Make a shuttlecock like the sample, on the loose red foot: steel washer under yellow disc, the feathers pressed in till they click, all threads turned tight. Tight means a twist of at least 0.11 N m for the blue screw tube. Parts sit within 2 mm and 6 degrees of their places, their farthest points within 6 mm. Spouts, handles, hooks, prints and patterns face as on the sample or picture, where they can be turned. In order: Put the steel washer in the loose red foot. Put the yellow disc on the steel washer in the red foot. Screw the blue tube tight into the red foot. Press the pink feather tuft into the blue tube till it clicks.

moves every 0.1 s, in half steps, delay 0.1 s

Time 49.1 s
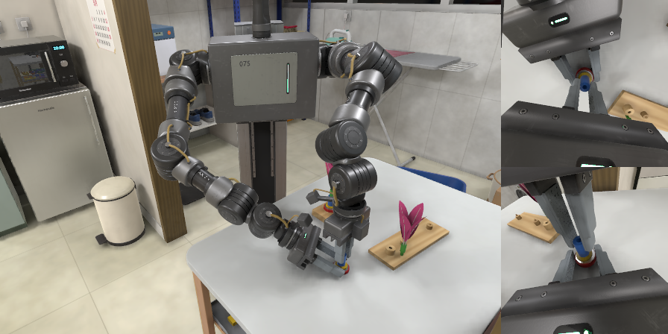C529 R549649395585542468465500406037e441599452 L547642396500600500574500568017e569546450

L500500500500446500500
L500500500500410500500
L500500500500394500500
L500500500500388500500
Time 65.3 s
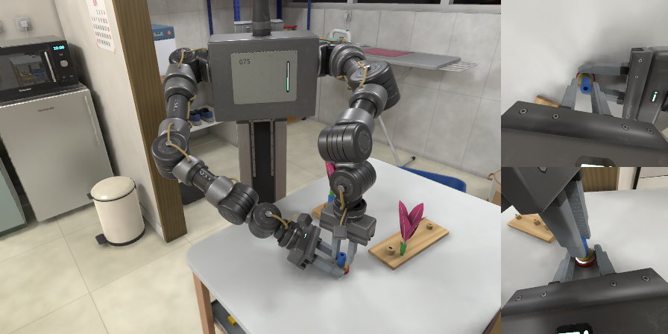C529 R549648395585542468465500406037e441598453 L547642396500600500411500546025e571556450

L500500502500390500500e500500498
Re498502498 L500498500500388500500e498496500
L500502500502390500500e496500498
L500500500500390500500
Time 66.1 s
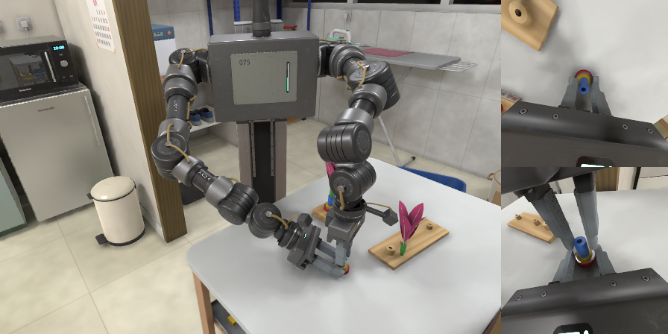C529 R549649395585542468465500406037e441599452 L547642396500600500462500408025e571556450

L500500500500390500500e500498498
L498500500500388500500e496500498
L500500502500388500500e498504498
L500500502500390500500e500504500
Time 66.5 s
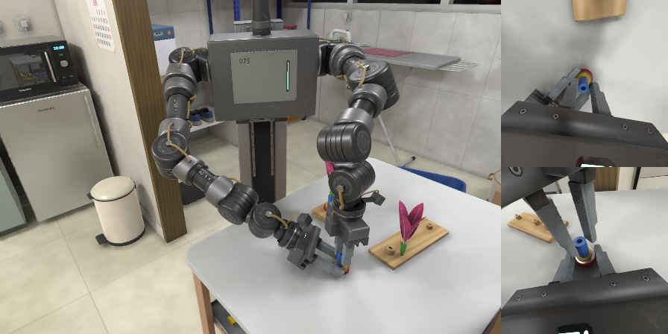C529 R549649395585542468465500406037e441599453 L547643396501600500542499409025e571556450

L500498500500390502500e502500500
Re500498498 L500500500500390502500e502498500
L502500500500390500500e500498498
L500502502502390500500
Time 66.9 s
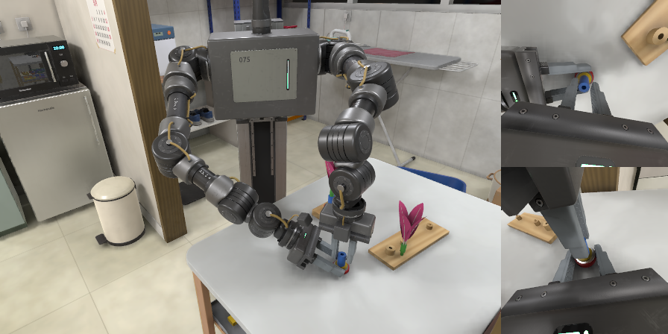C529 R549649395585542468465500406037e441599452 L547643396500600500595500470025e571556450

L498496498500390500500e494510500
L500500502500390500500
L502498500500398500500
L502500500500436500500
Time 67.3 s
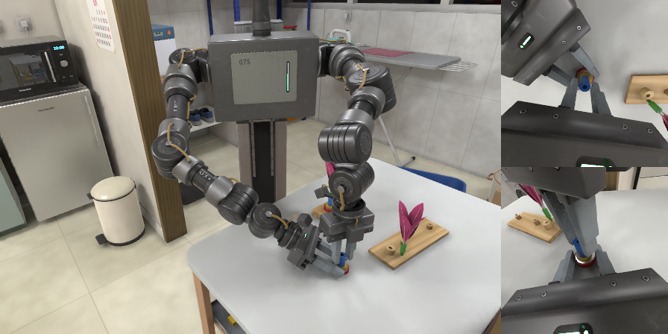C529 R549649395585542468465500406037e441598452 L547642396500600500587500549025e570559450

L498502500500476500500
hold
hold
L500498502500506500493
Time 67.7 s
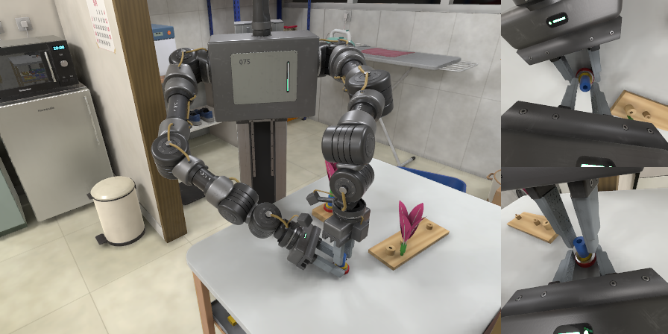C529 R549649395585542468465500406037e441598452 L547643395500600500576500565025e570560450

L500498502500518500500
L500500500500554500500
L500500500500590500493
L500500500500608500500e504474500
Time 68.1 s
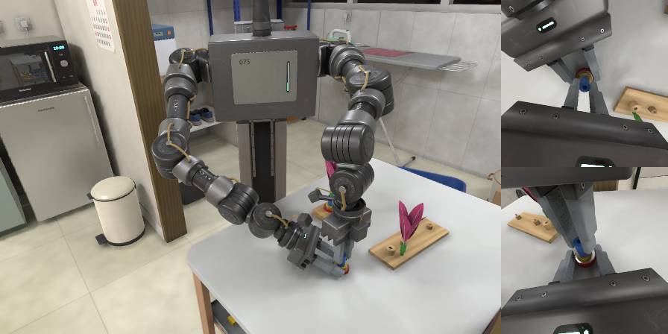C529 R549649395585542468465500406037e441598452 L547642396500600500591500541018e570559450

L500500500500610500500
L502498500500610500500
L502498500500610500500
L502500500500608500500
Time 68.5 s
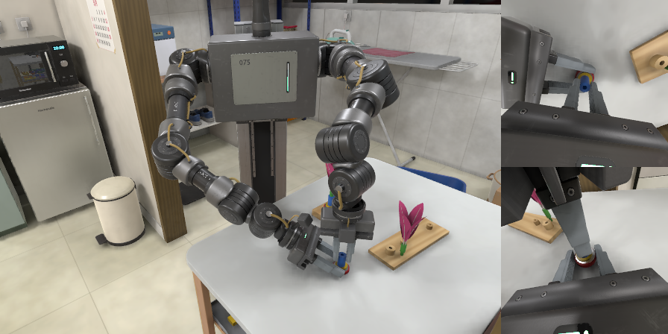C529 R549649395585542468465500406037e441599452 L547642396500600500592500461018e571553450

L502500500498610500500
L502500500498612500500
L502500500498610500500e500496502
L502500498498610498500e498506500
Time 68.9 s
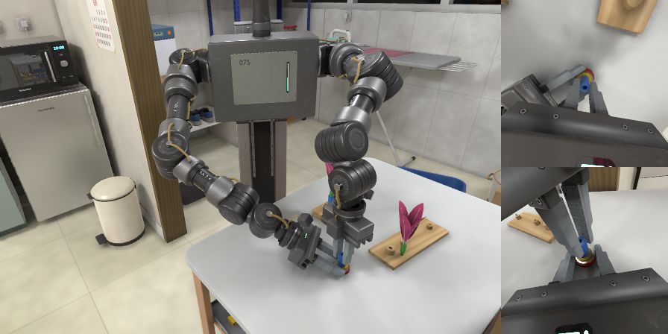C529 R549649395585542468465500406037e441598452 L547642396499600500533500406018e571550450

L502502498498610498500e498502500
L502502498498610498500e500500500
L502498498498610500500e500500502
L502500498498610500500e500504502
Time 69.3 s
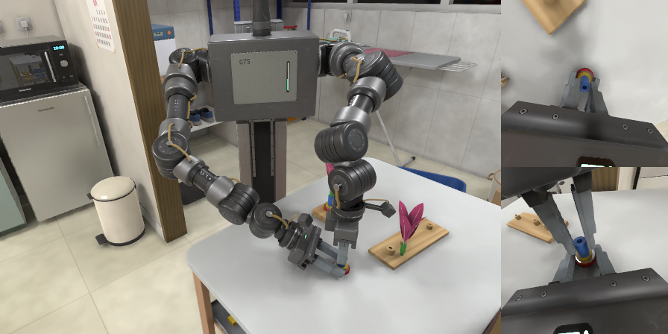C529 R549649395585542468465500407037e441598452 L547643396500600500453500412018e571550450

L502500498498610498500e498504500
L502500498498610498500
L502500496498610500500e498498502
L502500498498612500500e498504502
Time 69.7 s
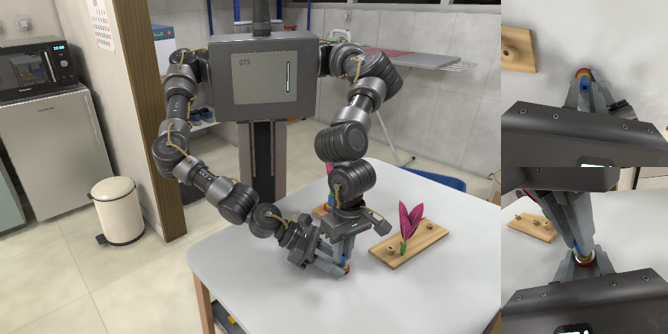C529 R549649395585542468464501407037e441598452 L547642396500600500403500474018e571550450

Re498500500 L502500498498612500500e498502500
L502500498498608500500e500500502
L500502498498610498500e498504500
L500498496498610500500e496498502
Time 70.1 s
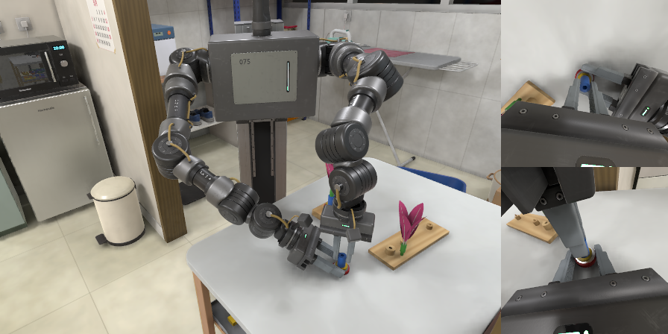C529 R549649395585542468464501407037e441599452 L547643396500600500416499554018e571550450

L500500498498610500500e496498502
L500500498498610500500e496504502
L500500498498610500500e498504502
L498500498498610500500
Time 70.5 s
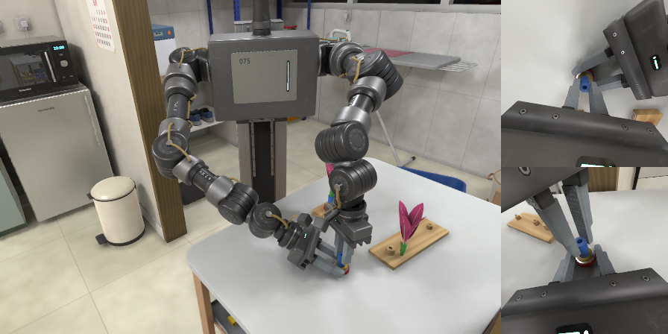C529 R549649395585542468464500407037e441599452 L547643396500600500483499598018e571551450

L498498498498612500500
L498498500498610500500
L500500500498602500500
R500500500500500500500 L500500500500468500500
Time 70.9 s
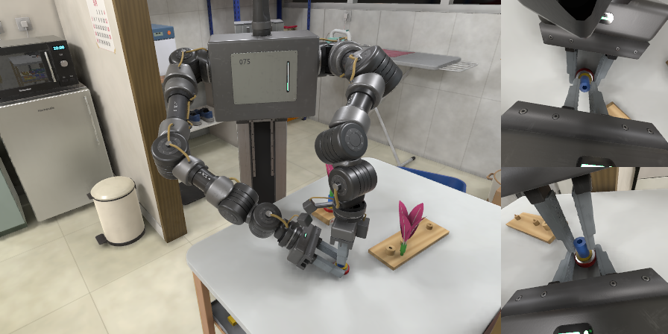C529 R549649395585542467464500407038e441599452 L547643396500600500559500580019e569546450

L500498500502426500504
L500500500
L500500500500498500504
hold
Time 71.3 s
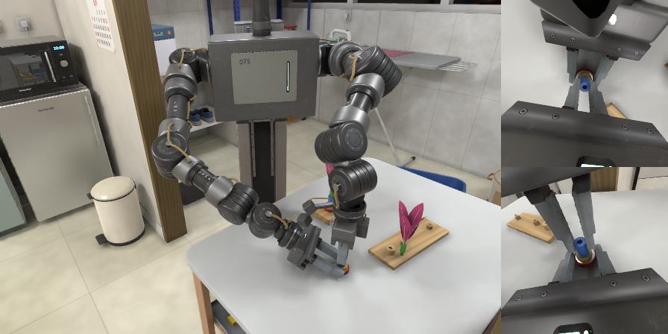C529 R549649395585542467464500407038e441599452 L547643396500600501540499592018e570548450

L500498500500506500500
L500500500500520500500
R500500500500498500504 L500500500500536500500
R500500500500500500500 L500500500500496500500
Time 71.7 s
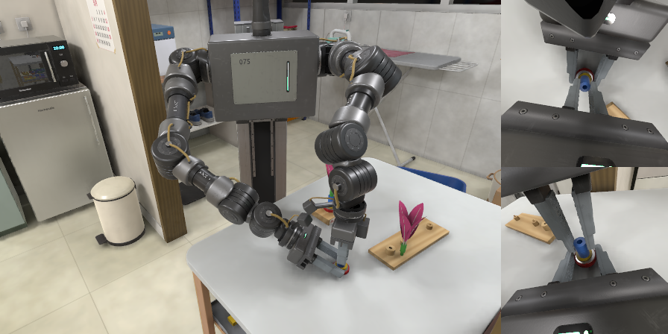C529 R549649395584542466463500407038e441599453 L547643396500600501548499588018e569547450

hold
hold
hold
hold
L500498500500508500500
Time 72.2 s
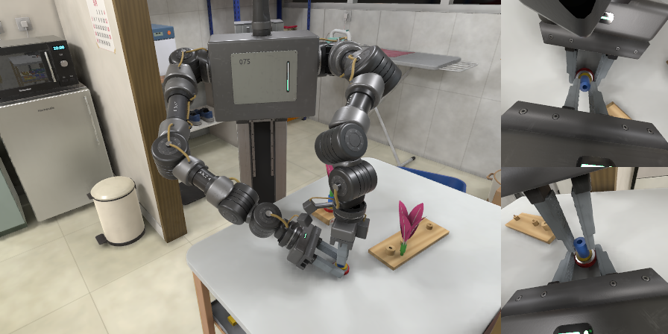C529 R549649395584542467463500407038e441599453 L547643396500600501543499590018e569548450

L500498500500514500500
L500500502500520500500
L500500502500520500500
L500498502500516500500
